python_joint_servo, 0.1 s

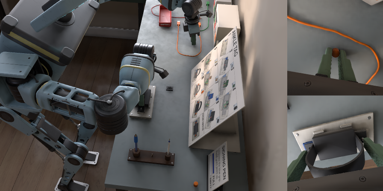R joints 125 20 -93 109 93 -88 -95, 432 -30 61, -1 0 -100, 7 -100 0, 108. L joints 118 55 -93 83 83 -79 44, 600 399 15, 13 4 -99, 26 -96 0, 14. Torso joints 351. Base. Camera 616 -924 1054, -13 66 -74, 98 20 0
right.servo_j([2.174, 0.344, -1.619, 1.896, 1.624, -1.528, -1.658])
right.gripper.move(0.108)
left.servo_j([2.064, 0.963, -1.623, 1.452, 1.453, -1.378, 0.773])
left.gripper.move(0.014)
torso.move(0.351)
base.move(0.000, 0.000, 0.000)

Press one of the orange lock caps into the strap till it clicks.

right.servo_j([2.191, 0.346, -1.599, 1.897, 1.647, -1.548, -1.659])
left.servo_j([2.079, 0.966, -1.614, 1.461, 1.459, -1.401, 0.776])
left.gripper.move(0.000)
